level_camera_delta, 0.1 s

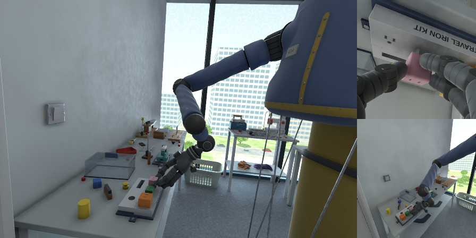R -58 382 703, -72 69 2, 14 17 -98, 21, tips 0 -23 177, 15 13 175, -15 28 179. Base. Camera 464, 1 15 99, 100 -7 0

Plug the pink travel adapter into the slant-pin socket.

R500503499500500500485t500511496i500499500m500482495 B500500500
